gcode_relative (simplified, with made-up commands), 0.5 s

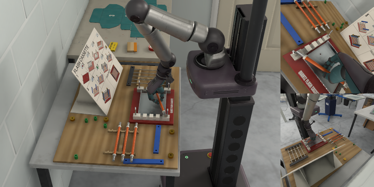R 271 -93 58, -31 -4 -95, 94 12 -31, 6, tips 15 36 124, 24 57 125, 7 57 125, -10 40 61, -21 40 55. Base. Camera 482 1424 1345, -6 -77 -63, -100 9 -1

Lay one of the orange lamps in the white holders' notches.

G91 G1 X-3.1 Y0.9 Z7.2 A-0.4 B4.1 C-4.2 S0.0
M100 (ring) 0.1 0.5 -2.9
M100 (little) -0.6 0.2 -2.3
